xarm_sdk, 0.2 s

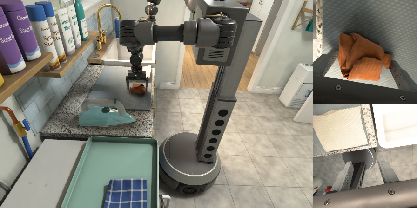R 407 -333 228, 0 17 -99, 5 -98 -17, 50. L 454 37 36, 0 0 -100, 100 6 0, 108. Base. Camera 300 1041 681, 2 -80 -61, -100 -6 5
right.set_servo_cartesian([406.6, -333.5, 227.5, -170.1, -0.2, 2.7])
right.set_gripper_position(389)
left.set_servo_cartesian([454.3, 36.5, 35.6, -179.9, 0.2, 93.3])
left.set_gripper_position(831)
base.move(0.0, 0.0, 0.0)

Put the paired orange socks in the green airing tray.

right.set_servo_cartesian([406.4, -333.7, 227.5, -170.1, -0.2, 2.7])
left.set_servo_cartesian([454.4, 36.3, 30.4, -180.1, 0.3, 93.3])
